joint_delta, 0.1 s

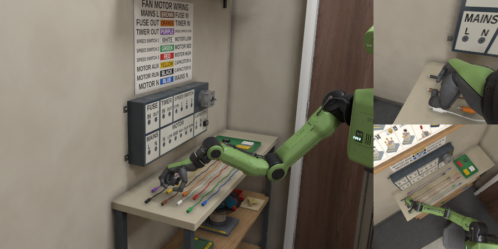R joints 34 18 83 -71 61, 692 -338 53, 44 24 -87, 56 -83 6, 11, tips 17 28 106, 17 65 108, 6 43 74, -10 40 66. Torso joints 664. Base. Camera 1197 857 647, -42 -87 -25, -91 42 2

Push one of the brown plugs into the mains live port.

R508500442545502501t500500499i500500500r500500500 B500500500
